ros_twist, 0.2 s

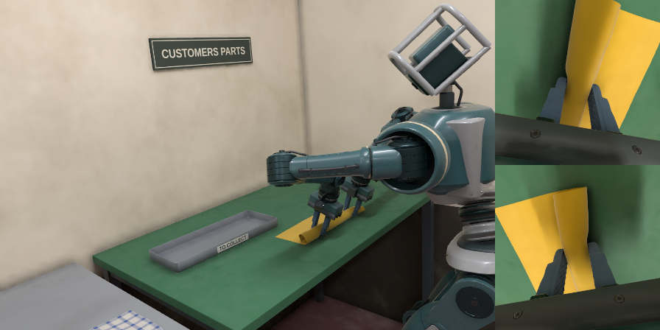R 411 -121 24, 34 -1 -94, -94 2 -34, 29. L 417 88 24, 33 1 -94, 94 -2 33, 29. Base. Camera -351 1195 571, 68 -70 -22, -73 -68 -10

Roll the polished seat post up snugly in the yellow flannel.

right_twist: {linear: {x: 0.033, y: -0.004, z: -0.001}, angular: {x: 0.01, y: 1.37, z: -0.01}}
right_gripper: {position: 0.023}
left_twist: {linear: {x: 0.030, y: 0.002, z: 0.002}, angular: {x: 0.09, y: 1.41, z: 0.03}}
left_gripper: {position: 0.023}
cmd_vel: {linear: {x: 0.000, y: 0.000}, angular: {z: 0.00}}
